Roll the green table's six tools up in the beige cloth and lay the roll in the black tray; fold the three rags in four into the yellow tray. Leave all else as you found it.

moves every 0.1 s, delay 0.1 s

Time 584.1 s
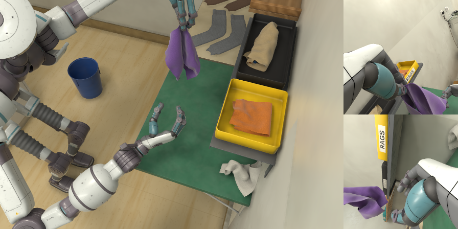C556 R497724410522462590597501476046t521524653i530591655m506592654e367777310 L511650441516593466460537584000t521451654i529437655m506441654e455681561

R507492506504495500500t500503500i500497500 L500487500e500490496
R507491506504494500500t500506499i500495499m500498500e523444477 L500487500
R507489507503493499500t500501500i500499500m500500501e523450484 L500487500
R506489508503493499500m500499500e521463492 L500489500
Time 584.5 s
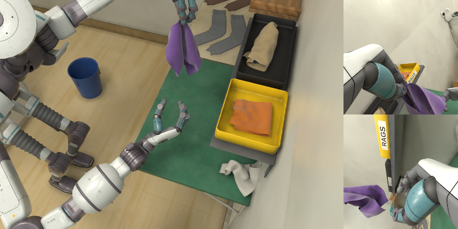C556 R500720413515457589599501484040t521529653i530587654m506590654e376757302 L511645441516593466460538584000t521451654i529437655m506441654e455677560

R507491509504494500500m500499500e520473498 L501491500
R507490508504494500500t500499500i499500500m500498500e518477500 L500492500
R507490508504494500500e517480502 L500493500
R506490508503494500500t500501500i500499500 L500495500
